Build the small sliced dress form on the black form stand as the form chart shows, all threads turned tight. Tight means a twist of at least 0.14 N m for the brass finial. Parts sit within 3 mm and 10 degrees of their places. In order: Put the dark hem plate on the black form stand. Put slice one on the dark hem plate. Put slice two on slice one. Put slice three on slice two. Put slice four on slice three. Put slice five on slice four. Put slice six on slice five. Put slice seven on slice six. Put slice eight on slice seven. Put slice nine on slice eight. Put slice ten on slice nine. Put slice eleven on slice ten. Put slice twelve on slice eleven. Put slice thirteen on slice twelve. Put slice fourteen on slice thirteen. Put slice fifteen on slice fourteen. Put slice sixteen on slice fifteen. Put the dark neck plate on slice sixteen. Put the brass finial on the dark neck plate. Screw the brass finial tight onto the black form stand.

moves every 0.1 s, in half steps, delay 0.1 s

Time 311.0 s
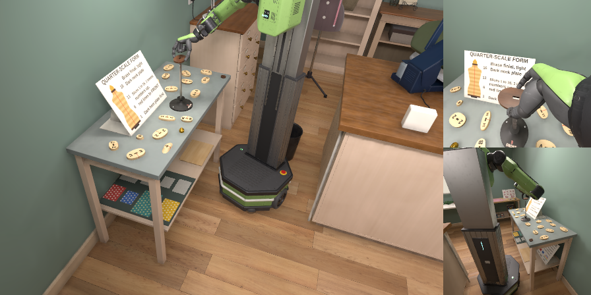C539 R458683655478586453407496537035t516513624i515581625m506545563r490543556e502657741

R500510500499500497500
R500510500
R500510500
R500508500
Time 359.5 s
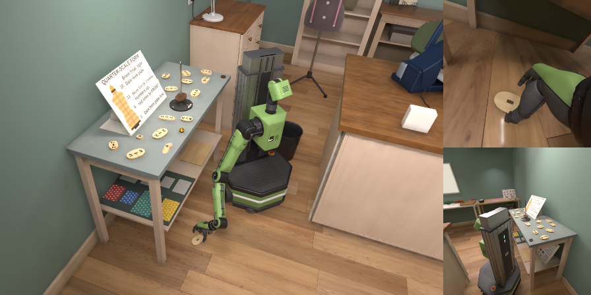C539 R493941560478596483427496568052t515501625i515593626m506543575r490540566e523857613

R497520497
R498516499499500497500
hold
hold
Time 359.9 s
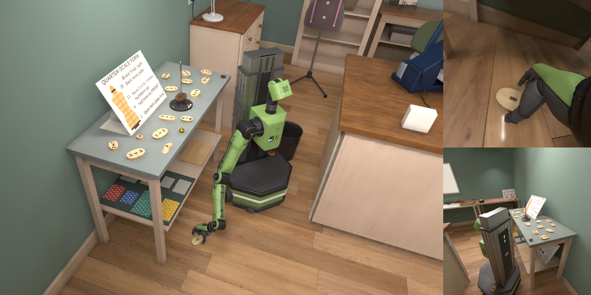C539 R492945560481596482427498568052t515501625i515593626m506543575r490540566e525857611

hold
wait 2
R498502499
R498504499
R498504499
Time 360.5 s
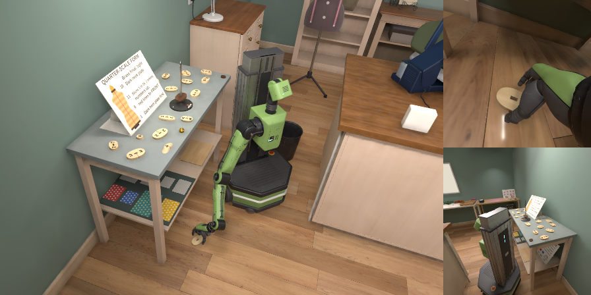C539 R492945559481596481427499568052t515501625i515593626m506543575r490540566e525857610

R500504500501500498500
R500504500
R500504500
R500504500
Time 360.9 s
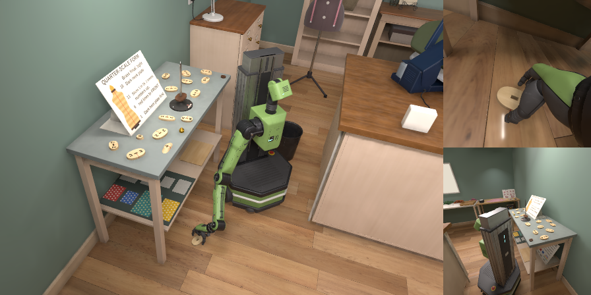C539 R492946559482597482427499568052t515501625i515593626m506543575r490540566e526857609

R500504500
R500504500503500499500
R500504500
R500504500
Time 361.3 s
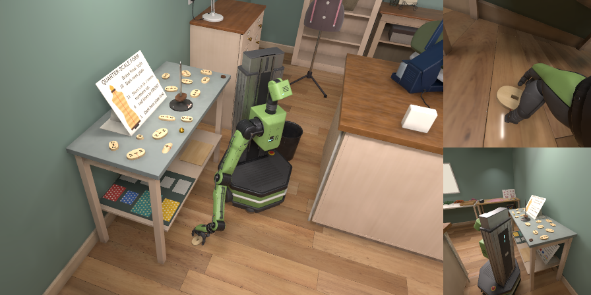C539 R492947559483597483427499568052t515501625i515593626m506543575r490540566e527856608

R500504500500502500500
R500504500
R500504500
R500500500
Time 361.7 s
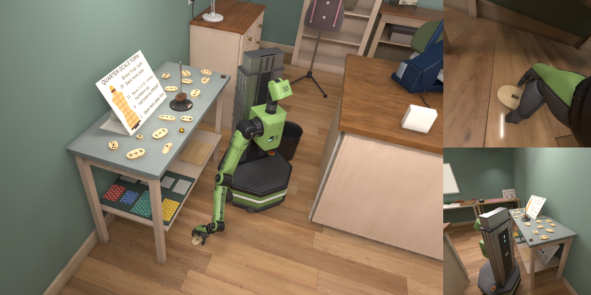C539 R492947559483597483427499569051t514502624i515593626m506543575r490540566e527856607

hold
Rt502497500
Rt503496500
hold
Rt504494500
Rt505493500
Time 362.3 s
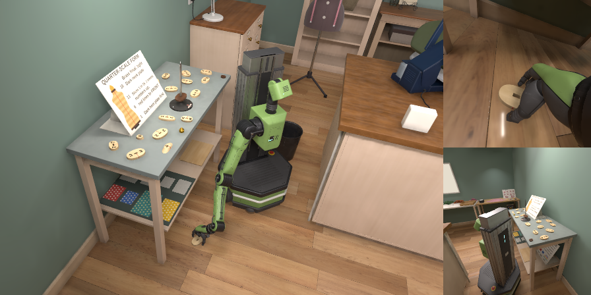C539 R492947558483597482427500569048t512505625i515593626m506543575r490540566e528856606

R499498508
R499494508t506491499
R496492509t507489499
Rt506487499
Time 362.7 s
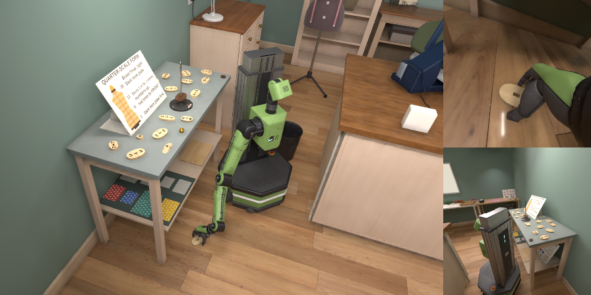C539 R493947558484597482427500568053t517500624i515593626m506543575r490540566e528856607

Rt501496500
Rt497503500
R499496502502500501500t497506501
R499498502
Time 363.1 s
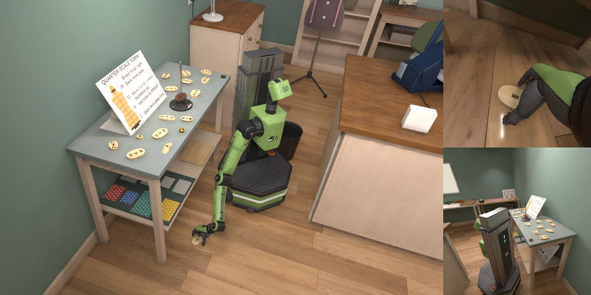C539 R492946559482597483427499569055t516499624i515593626m506543575r490540566e527856608

Rt499502500
hold
R500502500
R500504500
R500506500
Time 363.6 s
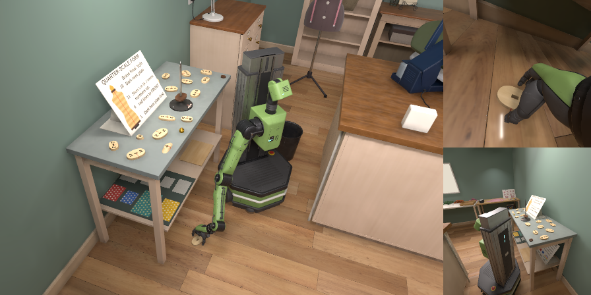C539 R492947559482597483427499569052t515501624i515593626m506543575r490540566e527856607

R500506500498500499500
R500506500
hold
hold
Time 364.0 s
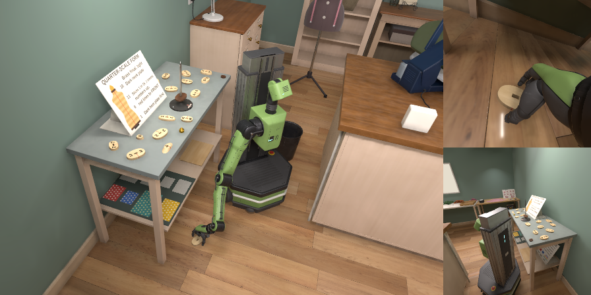C539 R492947559483597482427500569052t514501624i515593626m506543575r490540566e528856607

R500504504503500499500
hold
hold
R499502513t504495501
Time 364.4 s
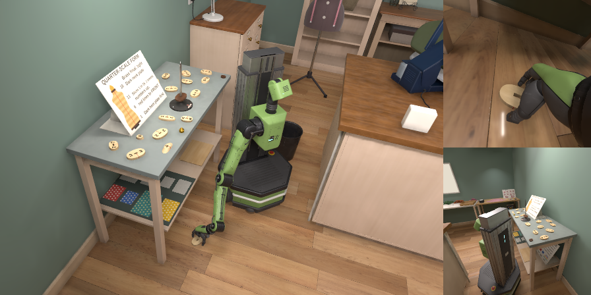C539 R492947557484597482427501568049t512505624i515594625m506543575r490540566e528856605

R499496514503502503500t505493501
R497492514505502504500t506491500i500498500
R493492517t507488500
Rt506487499
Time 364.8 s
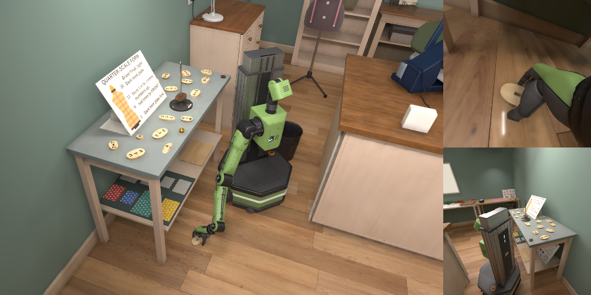C539 R493947557484597482427501568045t513508625i515593625m506543575r490540566e528856606

Rt506486499
Rt502494499
Rt497504500i500496500
Rt496514500i500488500
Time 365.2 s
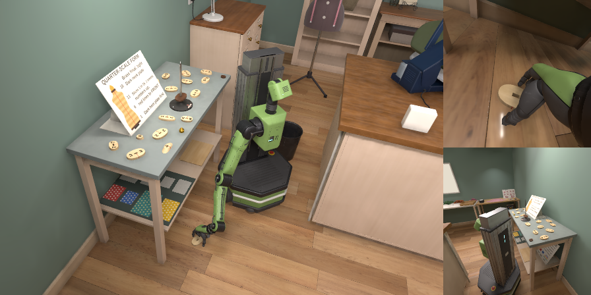C539 R493947559483597483427499569058t519495624i515592625m506543575r490540566e527856607

Rt497514500i500488500
Rt499513500i500488500
Rt500512500i500488500
Rt500511500i500495500
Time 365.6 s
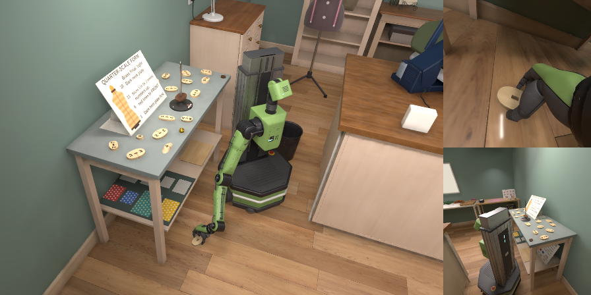C539 R492946559482597483427498569036t515510624i515579625m506543575r490540566e527856607

Rt500503500m500500499r500500499
Rt500506500i501492499m500500497r500500497
R500496500500500500500t501510499i502487498
R503484499501500503500m500500497r500500497
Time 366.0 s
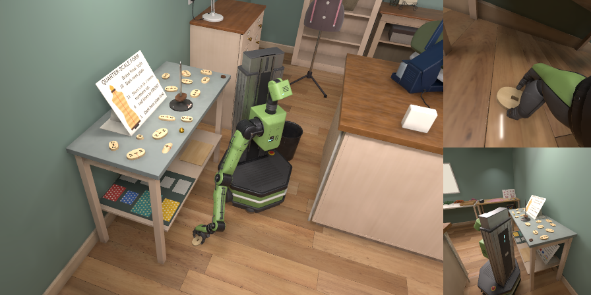C539 R492946559482597484427498569034t515511625i515577625m506543572r490540564e527856608

R501464498502498505500t501513499i501487498m500500497r500500497
R494440493505492508500i501488498m500500497r500500497
R488418487506484511500m500500497r500500497
R489404472507476509500
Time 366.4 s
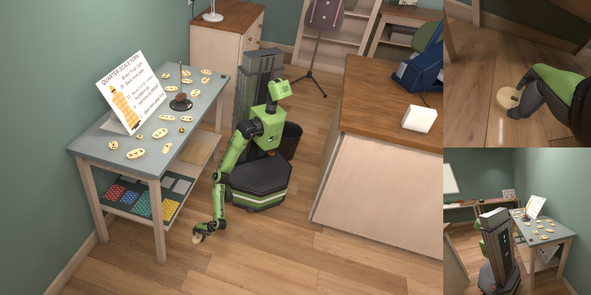C539 R491935557478596485424492565034t515511625i515577625m506543568r490540560e520855612

R498398461506470507500m500500497r500501497
R513396451505468504500
R525400452504468501500m500500497r500501498
R538402452500468500500
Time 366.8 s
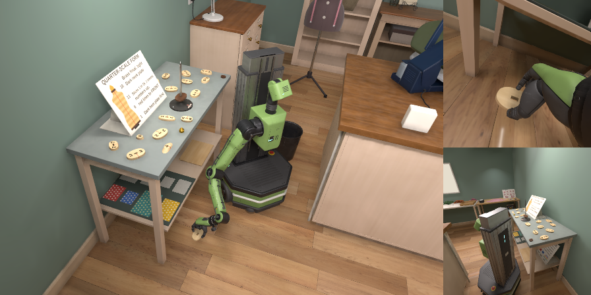C539 R493914548478596484412488546034t515511625i515577625m506543565r490541557e512851614

R545406455498468499500m500501498r500501499
R551408458496470499500
R554408461494470498500
R558408467493470497500m500501499r500501499
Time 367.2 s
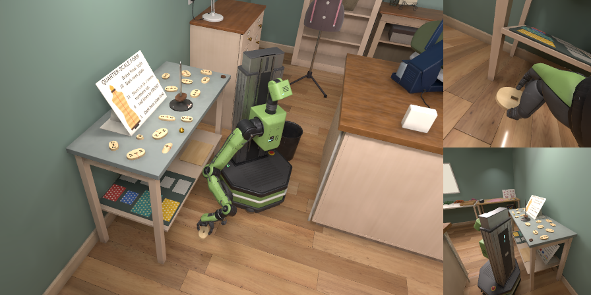C539 R504894539483596477404489526035t515511625i515577625m506544563r490542557e508847612

R558412471493470497500
R549428478494476498500
R536448486494482498500
R520472493
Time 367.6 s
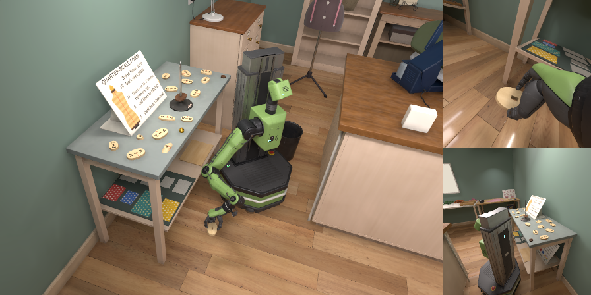C539 R514879535489595470401491509035t515511625i515577625m506545563r490543556e506845609

hold
hold
R500502500500500500500
R500500500
R500496500
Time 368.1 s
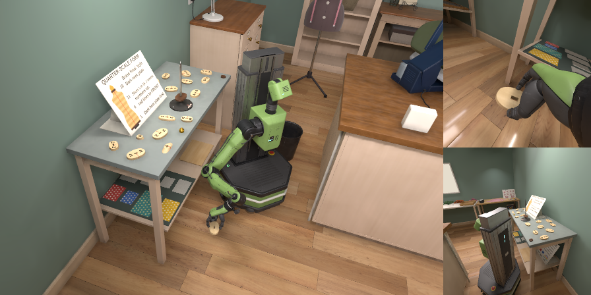C539 R515878534489595469401491508035t515511625i515577625m506545563r490543556e506845609

R500490500e500490500
R500482500e499482502
R499476502e499474502
R499472502e499470502
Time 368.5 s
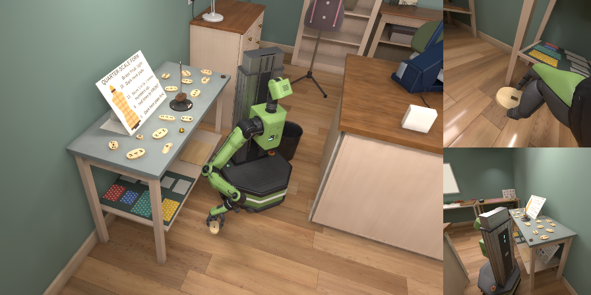C539 R515875534489595469401491508035t515511625i515577625m506545563r490543556e506841609

R500464500e500464500
R500458500e500460500
R500452500e499456497
R500446500e499452497
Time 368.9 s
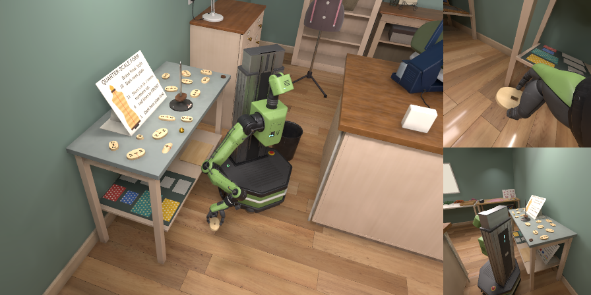C539 R515866534489595469401491508035t515511625i515577625m506545563r490543556e506833609

R500444500t502513499e499452497
R500450500e498452499
R500452500e500452500
R499452502e500454500
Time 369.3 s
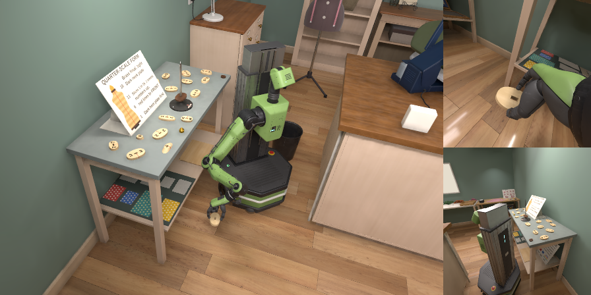C539 R515855534489595469401491508035t516511625i515577625m506545563r490543556e506823609

R499450502e498452499
R498450499e498452499
R498452499e500452500
R500454500e500454500
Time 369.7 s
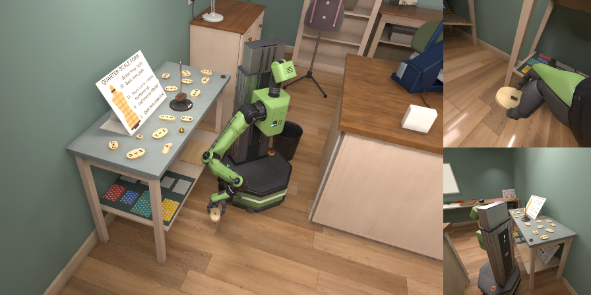C539 R515845534489595469401491508035t516511625i515577625m506545563r490543556e506813609

R499452502e500454500
R500450500e500452500
R500450500e500452500
R500450500e500454500
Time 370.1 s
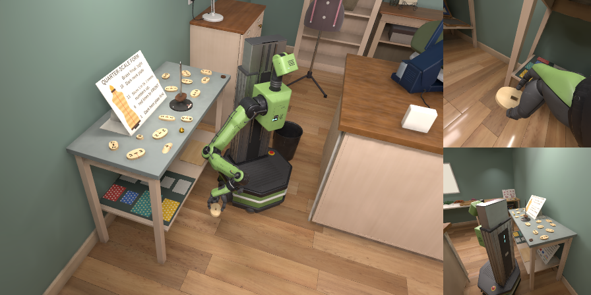C539 R515835534489595469401491508035t516511625i515577625m506545563r490543556e506803609

R499454502e499454502
R499454502e500454500
R500452500e500454500
R500450500e501452498
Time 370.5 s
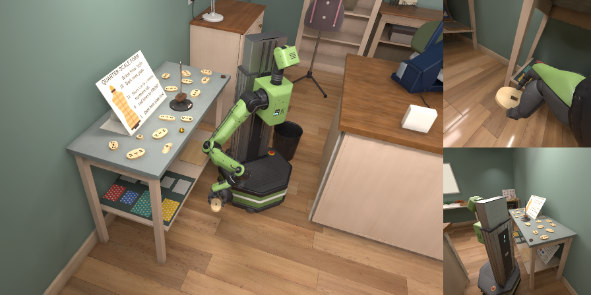C539 R515825534489595469401491508035t516511625i515577625m506545563r490543556e506793609

R500450500e498452499
R500450500e498452499
R500450500e498452499
R500450500e498452499
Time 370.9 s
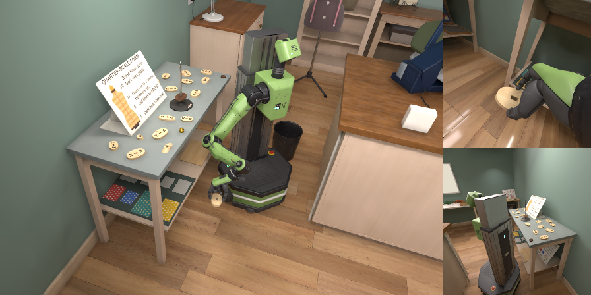C539 R515815534489595469401491508035t516511625i515577625m506545563r490543556e506783609

R499452502e500452500
R497454501e500454500
R500454500e500454500
R500452500e500454500
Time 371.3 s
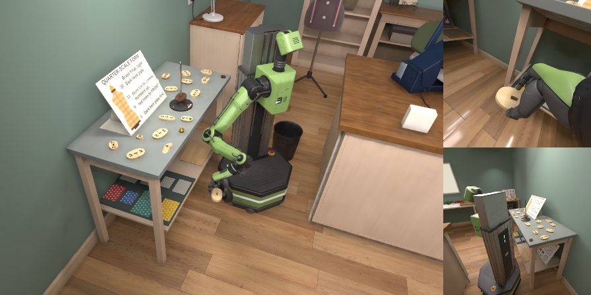C539 R515805534489595469401491508035t516511625i515577625m506545563r490543556e506773609

R500450500e500452500
R499452502e498452499
R500450500t500513499e498452499
R500450500e500454500
